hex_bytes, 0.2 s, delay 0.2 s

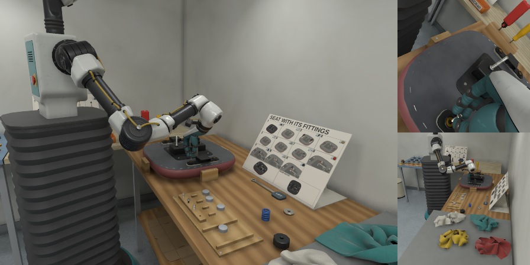R -27 380 1051, 0 100 0, -67 0 74, 3, tips 15 37 124, 24 55 126, 7 55 125, -10 41 61, -22 40 55. Base. Camera 473, 0 26 97, 100 -2 0

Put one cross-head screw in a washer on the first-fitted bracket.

8027E781679E83E800FEF800800800800800800800800800800800800800800800800800800
